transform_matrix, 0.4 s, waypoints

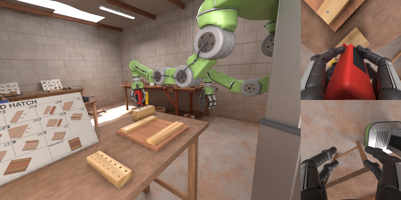R 461 -129 73, 0 0 -100, -100 2 0, 63, tips 19 -39 146, 18 40 146, -18 39 146, -18 -39 146. L 653 354 143, 1 -5 -100, 28 96 -4, 22, tips 22 18 145, 18 -20 146, -18 -18 146, -18 20 145. Base. Camera -342 621 364, 92 -33 -21, -35 -94 -6
right matrix: -0.015 -1.000 -0.003 0.461 -1.000 0.015 0.002 -0.129 -0.002 0.003 -1.000 0.073; gripper: 0.063; thumb: 0.019 -0.039 0.146; index: 0.018 0.040 0.146; middle: -0.018 0.039 0.146; ring: -0.018 -0.039 0.146
left matrix: -0.961 0.277 0.014 0.653 0.276 0.960 -0.050 0.354 -0.027 -0.045 -0.999 0.143; gripper: 0.022; thumb: 0.022 0.018 0.145; index: 0.018 -0.020 0.146; middle: -0.018 -0.018 0.146; ring: -0.018 0.020 0.145
base: 0.000 0.000 0.000

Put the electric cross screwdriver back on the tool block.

right matrix: -0.015 -1.000 -0.008 0.461 -1.000 0.015 0.009 -0.129 -0.009 0.009 -1.000 0.073; gripper: 0.064; thumb: 0.019 -0.040 0.146; middle: -0.018 0.040 0.146; ring: -0.018 -0.040 0.146
left matrix: -0.959 0.285 0.014 0.653 0.284 0.958 -0.051 0.354 -0.028 -0.045 -0.999 0.144; gripper: 0.044; thumb: 0.020 0.032 0.145; index: 0.018 -0.033 0.146; middle: -0.018 -0.033 0.146; ring: -0.018 0.033 0.146
base: 0.000 0.000 -0.001
